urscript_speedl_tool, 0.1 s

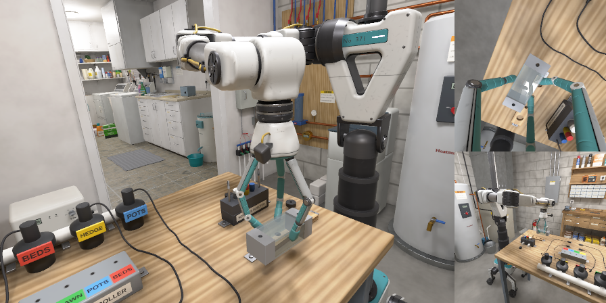R 71 287 419, -1 100 -1, -61 0 79, 51, tips 0 -41 199, 23 15 198, -24 15 198. Base. Camera 365, -2 30 95, 100 7 0

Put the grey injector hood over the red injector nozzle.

speedl(in_tool([-0.069, 0.182, -0.113, -0.04, 0.05, -0.10]), a=5)
rq_move(203)
set_thumb([0.000, 0.000, 0.000])
set_index([0.000, 0.000, 0.000])
set_middle([0.000, 0.000, 0.000])
set_base([0.000, 0.000, 0.00])
